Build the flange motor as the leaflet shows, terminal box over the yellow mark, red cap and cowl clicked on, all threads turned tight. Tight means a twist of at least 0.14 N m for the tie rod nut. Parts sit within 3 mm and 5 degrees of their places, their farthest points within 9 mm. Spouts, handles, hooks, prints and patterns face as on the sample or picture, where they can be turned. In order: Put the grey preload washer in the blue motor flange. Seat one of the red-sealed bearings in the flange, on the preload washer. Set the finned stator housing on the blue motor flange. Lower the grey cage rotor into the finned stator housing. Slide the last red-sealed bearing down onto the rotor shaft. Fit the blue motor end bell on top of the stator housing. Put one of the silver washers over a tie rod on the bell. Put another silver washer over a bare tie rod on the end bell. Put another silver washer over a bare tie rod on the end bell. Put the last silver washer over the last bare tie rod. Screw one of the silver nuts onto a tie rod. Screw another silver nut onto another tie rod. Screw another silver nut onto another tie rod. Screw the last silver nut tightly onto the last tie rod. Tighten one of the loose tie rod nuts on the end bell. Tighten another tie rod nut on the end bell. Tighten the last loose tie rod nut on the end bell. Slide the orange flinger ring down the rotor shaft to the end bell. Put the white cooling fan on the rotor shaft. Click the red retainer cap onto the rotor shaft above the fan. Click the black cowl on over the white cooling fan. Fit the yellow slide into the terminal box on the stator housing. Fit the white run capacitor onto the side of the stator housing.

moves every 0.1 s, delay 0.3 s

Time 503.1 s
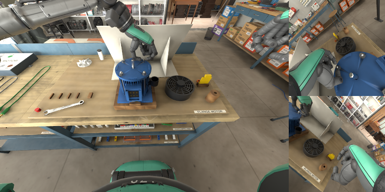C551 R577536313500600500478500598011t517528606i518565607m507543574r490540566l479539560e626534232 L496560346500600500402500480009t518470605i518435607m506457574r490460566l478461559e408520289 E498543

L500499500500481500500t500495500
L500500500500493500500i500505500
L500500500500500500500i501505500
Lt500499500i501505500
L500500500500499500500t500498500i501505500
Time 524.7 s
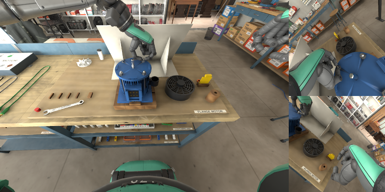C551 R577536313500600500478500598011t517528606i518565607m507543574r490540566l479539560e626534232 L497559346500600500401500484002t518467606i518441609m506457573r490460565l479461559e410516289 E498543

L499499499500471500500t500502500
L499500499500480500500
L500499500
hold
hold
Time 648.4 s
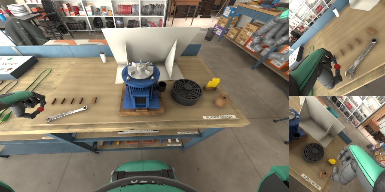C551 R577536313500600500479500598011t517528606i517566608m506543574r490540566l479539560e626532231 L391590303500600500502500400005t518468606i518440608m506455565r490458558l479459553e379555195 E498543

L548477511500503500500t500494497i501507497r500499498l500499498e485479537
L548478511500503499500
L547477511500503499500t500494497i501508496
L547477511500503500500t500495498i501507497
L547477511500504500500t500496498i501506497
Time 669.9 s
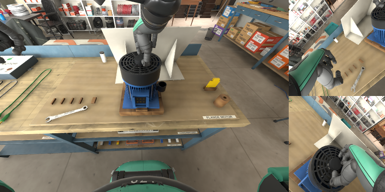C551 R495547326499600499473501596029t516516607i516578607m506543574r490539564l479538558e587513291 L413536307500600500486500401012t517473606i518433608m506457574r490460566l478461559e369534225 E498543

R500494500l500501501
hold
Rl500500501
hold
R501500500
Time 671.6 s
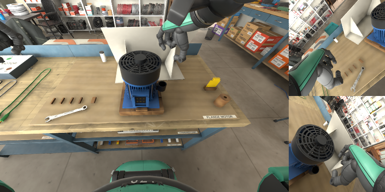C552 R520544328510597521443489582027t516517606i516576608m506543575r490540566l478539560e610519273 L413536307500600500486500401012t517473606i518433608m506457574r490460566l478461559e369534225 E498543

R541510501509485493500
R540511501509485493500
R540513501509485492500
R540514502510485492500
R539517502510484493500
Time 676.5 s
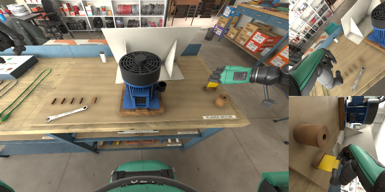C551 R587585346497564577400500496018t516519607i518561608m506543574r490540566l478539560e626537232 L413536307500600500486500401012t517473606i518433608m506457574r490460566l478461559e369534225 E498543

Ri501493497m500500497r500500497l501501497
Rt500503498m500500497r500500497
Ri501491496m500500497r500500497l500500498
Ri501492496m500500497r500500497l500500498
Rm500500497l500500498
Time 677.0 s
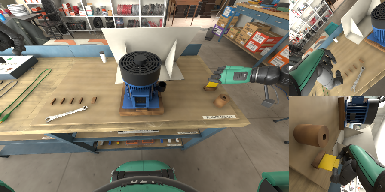C551 R587585346497564577400500496015t517523607i518563609m506543570r490540561l479540555e626537232 L413536307500600500486500401012t517473606i518433608m506457574r490460566l478461559e369534225 E498543

R500496500m500500497r499501498l500501498
R500492500m500500497
R500488500
R500485500m500501498r500501499l500501499
R500482500
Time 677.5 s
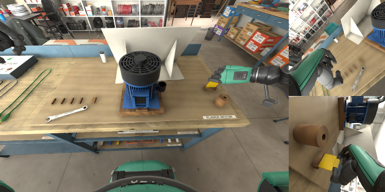C551 R587584346497564577400500496015t517523607i518563608m506543565r490540557l479540552e626537232 L413536307500600500486500401012t517473606i518433608m506457574r490460566l478461559e369534225 E498543

R500481500
R500484500m500501500r500502499
R500488500
hold
hold
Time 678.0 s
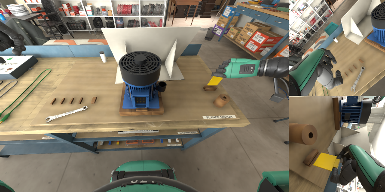C551 R587576346497564577400500496015t517523607i518563608m506544563r490542556l478542551e626536231 L413536307500600500486500401012t517473606i518433608m506457574r490460566l478461559e369534225 E498543

R500500500
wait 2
R500500501 B499500500
R500500503 B497500500
R500499505 B495500500
R500499506 B493500500
R500499508t499502498 B491500501
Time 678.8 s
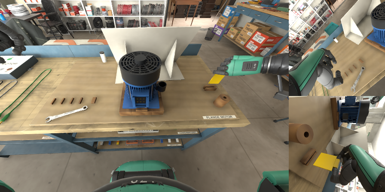C551 R587574347497564577400500496016t517523607i518563608m506545563r490543556l478542551e626536231 L413536307500600500486500401012t517473606i518433608m506457574r490460566l478461559e369534224 E498543

R500500510 B489500501
R501499511 B488500501
R500499512 B486500500
R500499514500501500500 B485500500
R500499514 B484500501
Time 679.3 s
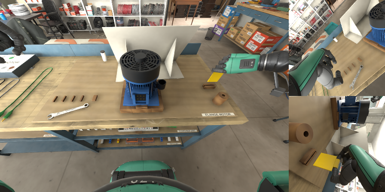C551 R587574351497564577400500496016t517523606i518563608m506545563r490543556l478542551e626535235 L413536307500600500486500401012t517473606i518433608m506457574r490460566l478461559e369534225 E498543

R501499514 B484500501
R501500515 B484500501
R500500516 B484500500
R500500516 B484500501
R500499515 B484500501
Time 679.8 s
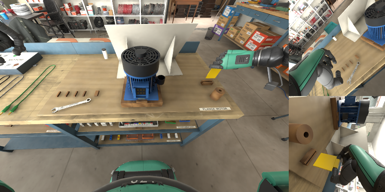C551 R587574358497564576400500496016t516523606i518563608m506545563r490543556l478542551e625534242 L413536307500600500486500401012t517473606i518433608m506457574r490460566l478461559e369534225 E498543

R500499513 B485500501
R500499512 B486500500
R501500511 B488500500
R501500510e497496511 B490500500
R501500509e497495508 B491500501
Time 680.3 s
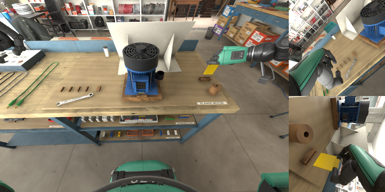C551 R587574366497564576400500496016t516523606i518563608m506545563r490543556l478542551e623533250 L413536307500600500486500401012t517473606i518433608m506457574r490460566l478461559e369534225 E498543

R500499507 B493500501
R500500504 B495500500
hold
R500501502
hold
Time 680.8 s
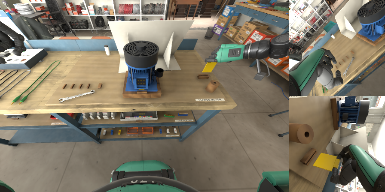C551 R587574371497564577400500496016t516523606i518563608m506545563r490543556l478542551e622532255 L413536307500600500486500401012t517473606i518433608m506457574r490460566l478461559e369534225 E498543

hold
Rt498503499
hold
hold
hold
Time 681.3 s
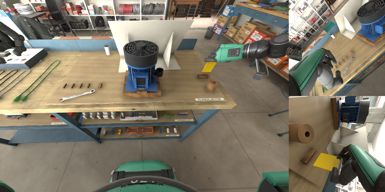C551 R587574372497564576400500497016t516523606i518563608m506545563r490543556l478542551e621532256 L413536307500600500486500401012t517473606i518433608m506457574r490460566l478461559e369534225 E498543

R496498498
R490495494
R480489489
R472485485
R464482480
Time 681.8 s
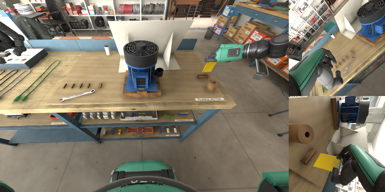C551 R587574371497564576400500497016t515523607i518563608m506545563r490543556l478542551e621532255 L413536307500600500486500401012t517473606i518433608m506457574r490460566l478461559e369534225 E498543

R457479477
R454477475
R454477475
R454477475
R453479475
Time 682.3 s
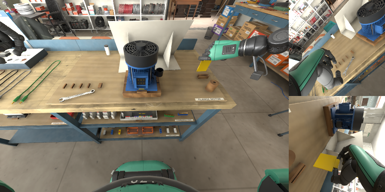C551 R571567363498564577400500497016t515523607i518563608m506545563r490543556l478542551e623531250 L413536307500600500486500401012t517473606i518433608m506457574r490460566l478461559e369534225 E498543

R452481475e498491506
R451483476500500501500e496488510
R450485477e494485514 Le500499498
R450488477e491484519
R449490478500500500500
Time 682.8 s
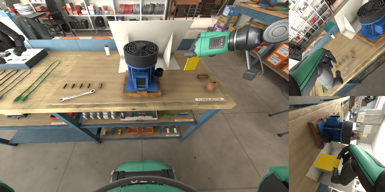C551 R547556350498564577400501497016t515523607i518563608m506545563r490543556l478542551e623529250 L413536308500600500486500401012t517473606i518433608m506457574r490460566l478461559e369534225 E498543

R449492478
R448492478t501503498
R448494478
R451495480e472478532
R457495483e473479527
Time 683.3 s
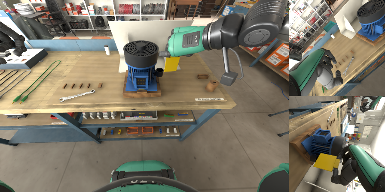C551 R520549338498564577400501497016t515523607i518563608m506545563r490543556l478542551e618520260 L413536307500600500486500401012t517473606i518433608m506457574r490460566l478461559e369534225 E498543

R467498490
R478501496
R489504503
R496505508
R500504506
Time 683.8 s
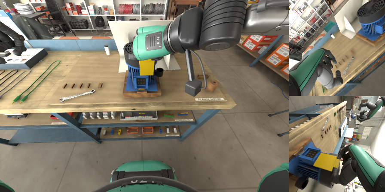C551 R497547329499564577400501497016t516523607i518563608m506545563r490543556l478542551e605510276 L413536307500600500486500401012t517473606i518433608m506457574r490460566l478461559e369534225 E498543

R500502502
hold
hold
R500502503501502501500
R499504506501503501500
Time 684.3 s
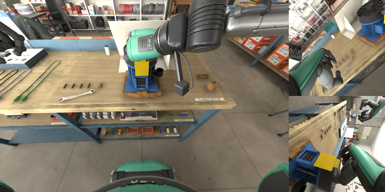C551 R494549330498564577400500497016t516523607i518563608m506545563r490543556l478542551e601510279 L413536307500600500486500401012t517473606i518433608m506457574r490460566l478461559e369534225 E498543

R498506505501503501500
R499506503
R500504501
hold
hold
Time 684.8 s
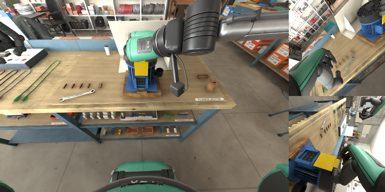C551 R493550332500563578400499500016t516523607i518563608m506545563r490543556l478542551e600511281 L413536307500600500486500401012t517473606i518433608m506457574r490460566l478461559e369534225 E498543

R500499500499501500500
R500499500498501500500
hold
hold
R500502499499500500500
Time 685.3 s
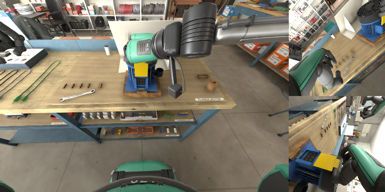C551 R493551333501563577400499502016t516523607i518563608m506545563r490543556l478542551e600512281 L413536307500600500486500401012t517473606i518433608m506457574r490460566l478461559e369534225 E498543

R500503498499500499500
R500505499
R499505500
R500505500
R500504500
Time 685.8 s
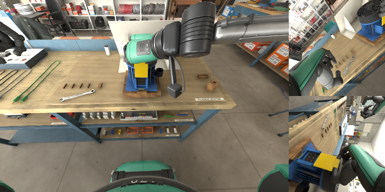C551 R493552332501565576400500502016t516523607i518563608m506545563r490543556l478542551e600512281 L413536307500600500486500401012t517473606i518433608m506457574r490460566l478461559e369534225 E498543

Rt500504498i502491497
Rt500505498i502490496
Rt500506497i502489495
R500504500t501507497i502488495
R500503500t501509496i503486494
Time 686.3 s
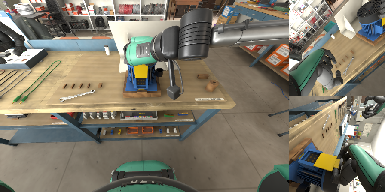C551 R493553332501564577400500502015t515524607i518563608m506545563r490543556l478542551e600512282 L413536308500600500486500401012t517473606i518433608m506457574r490460566l478461559e369534225 E498543

R500500500t501508496
R500497500i502486493
R500494500e498493498
R500492500
R500494500t500504497i502489495
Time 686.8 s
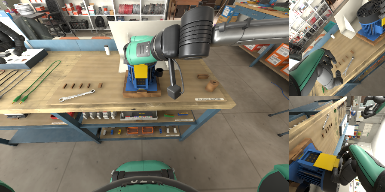C551 R493553332501565576400499502015t516525607i519564609m506545563r490543556l478542551e600512282 L413536308500600500486500401012t517473606i518433608m506457574r490460566l478461559e369534225 E498543

R500497500t499501498i501492497
hold
Ri501491496
Ri502491496
R501501500500499501500
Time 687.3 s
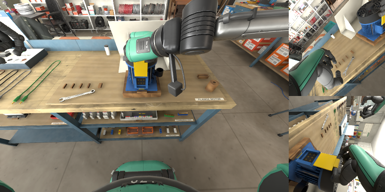C551 R493551332501565576400500502015t516524607i518564609m506545563r490543556l478542551e600510281 L413536307500600500486500401012t517473606i518433608m506457574r490460566l478461559e369534225 E498543

R501502501501497502500
R502502501
hold
hold
hold
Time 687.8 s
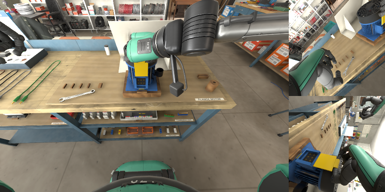C551 R493551333498564577400498499015t516524607i518563609m506545563r490543556l478542551e601512280 L413536307500600500486500401012t517473606i518433608m506457574r490460566l478461559e369534225 E498543

R499500500
R498501500500501501500
hold
hold
R500499500
hold
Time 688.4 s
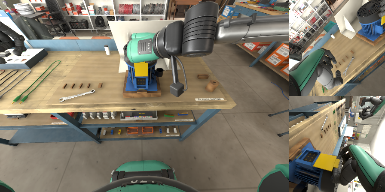C551 R493551333498564577400498500015t516524607i518563609m506545563r490543556l478542551e601512281 L413536307500600500486500401012t517473606i518433608m506457574r490460566l478461559e369534225 E498543

hold
R501501500
R501503500499500501500
R501505500
R500505500
R500504500
R500504499
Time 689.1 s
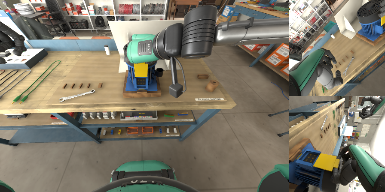C551 R493552333498565576400496500015t516524607i518563609m506545563r490543556l478542551e601512281 L413536307500600500486500401012t517473606i518433608m506457574r490460566l478461559e369534225 E498543

hold
hold
Rt501503498i501490495
Rt501505498i501489495
R500501501t501507497i502488494
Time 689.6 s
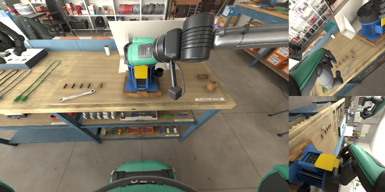C551 R493554333498564576400496500015t515524607i518563609m506545563r490543556l478542551e601514281 L413536307500600500486500401012t517473606i518433608m506457574r490460566l478461559e369534225 E498543

R500505500t501505497
R500510499501501500500t501506496
R500515499t501507496
R500518499t501508496i503486493
R500520498500501500500
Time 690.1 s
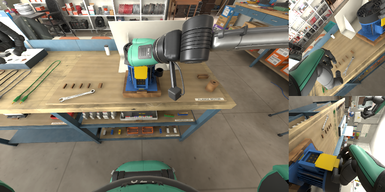C551 R493555333498564577400496500015t516524607i517564609m506545563r490543556l478542551e601514281 L413536307500600500486500401012t517473606i518433608m506457574r490460566l478461559e369534225 E498543

R500520498
R500517499
R501513499e498505502
R501511499e499502501
R500509499500500499500e499503502
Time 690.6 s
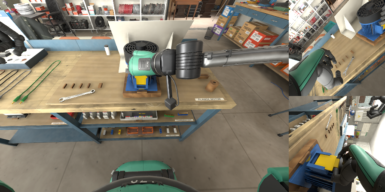C551 R493564332499564577400496502014t516525607i518564609m506545563r490543556l478542551e601519283 L413536307500600500486500401012t517473606i518433608m506457574r490460566l478461559e369534225 E498543

R500505499e498503502
Re499502501
hold
R501503499500500500500
hold
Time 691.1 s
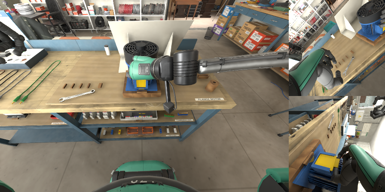C551 R493567332500563577400497502014t515525607i518564609m506545563r490543556l478542551e600520284 L413536307500600500486500401012t517473606i518433608m506457574r490460566l478461559e369534225 E498543

hold
R500501500
R500500500t501505497i501488494
R500499500t500502499i500496498
Rt500499500i501500500
Rt500498500i501501500
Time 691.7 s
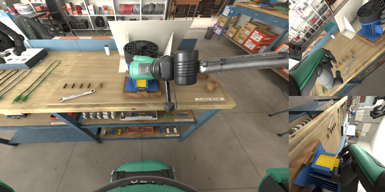C551 R493567332500563577400497502014t515525607i518564609m506545563r490543556l478542551e600521284 L413536307500600500486500401012t517473606i518433608m506457574r490460566l478461559e369534225 E498543

Rt499498500i500501500
Rt500497500i500502500
Rt499494499i499507499m500499502r500499501l500499501
Rt500492500i499510499m500499505r500499502l500499504
Rt501496499i499507498m500498507r500498506l500499503
Rt501500500i499503499m500499507r500499504l501499505
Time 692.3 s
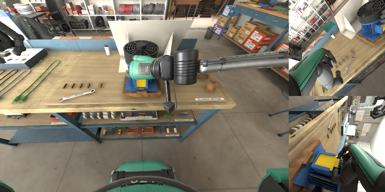C551 R493567332500563577400497502019t515522607i518568609m506545563r490543556l478542551e600521284 L413536307500600500486500401012t517473606i518433608m506457574r490460566l478461559e369534225 E498543

Rm500500506r500497504l501499504
R500496498t501501500r500498503l501499504
R500492495i500499500r500499503l500500502
R500485491m500500501l500500502
R500481488l500500501
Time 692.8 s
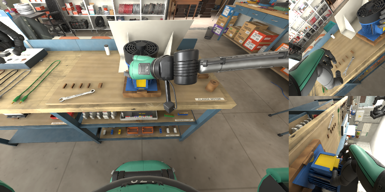C551 R493567332500563577400497502027t515517607i516576608m506543573r490540562l479539557e600521284 L413536307500600500486500401012t517473606i518433608m506457574r490460566l478461559e369534225 E498543

R500483489r500501501
R500488493r500501501
R500494497r500501501
R500498499
hold
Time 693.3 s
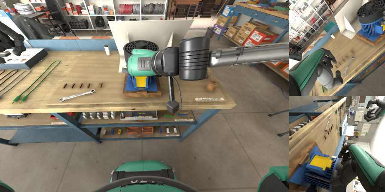C551 R493559327500563577400497502026t516518607i517575608m506543574r490540565l478539560e601517282 L413536307500600500486500401012t517473606i518433608m506457574r490460566l478461559e369534225 E498543

hold
R503496501
R506491504
R512483508e510491487
R518477510
R520475511
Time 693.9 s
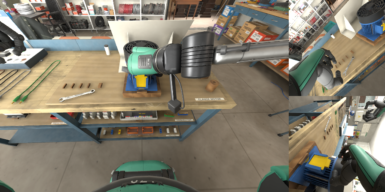C551 R494557327500563577400497502026t516518607i517575608m506543574r490540566l479539560e602516281 L413536307500600500486500401012t517473606i518433608m506457574r490460566l478461559e369534225 E498543

R520477511
R515483509498503502500
R510489506496506503500
R506492505494510504500
R505493505492513506500
